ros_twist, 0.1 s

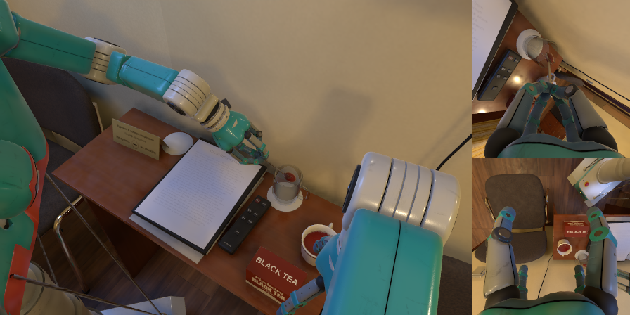R 519 -197 1066, 0 0 -100, 0 100 0, 126, tips 0 -73 123, 72 0 123, 0 72 123, -72 0 123. L 517 168 930, 64 -23 -73, 63 71 33, 0, tips 0 2 121, 5 0 121, 0 -7 122, -7 0 122. Camera 369 -325 1517, 12 64 -76, 98 -21 -2

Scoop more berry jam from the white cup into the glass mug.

right_twist: {linear: {x: 0.000, y: 0.000, z: 0.000}, angular: {x: 0.00, y: 0.00, z: 0.00}}
right_gripper: {position: 0.126}
right_thumb: {thumb_x: 0.000, thumb_y: 0.000, thumb_z: 0.000}
right_index: {index_x: 0.000, index_y: 0.000, index_z: 0.000}
right_middle: {middle_x: 0.000, middle_y: 0.000, middle_z: 0.000}
right_ring: {ring_x: 0.000, ring_y: 0.000, ring_z: 0.000}
left_twist: {linear: {x: 0.055, y: -0.003, z: -0.025}, angular: {x: -0.81, y: 0.56, z: 1.40}}
left_gripper: {position: 0.000}
left_thumb: {thumb_x: 0.000, thumb_y: 0.000, thumb_z: 0.000}
left_index: {index_x: 0.000, index_y: 0.000, index_z: 0.000}
left_middle: {middle_x: 0.000, middle_y: 0.000, middle_z: 0.009}
left_ring: {ring_x: 0.000, ring_y: 0.000, ring_z: 0.000}
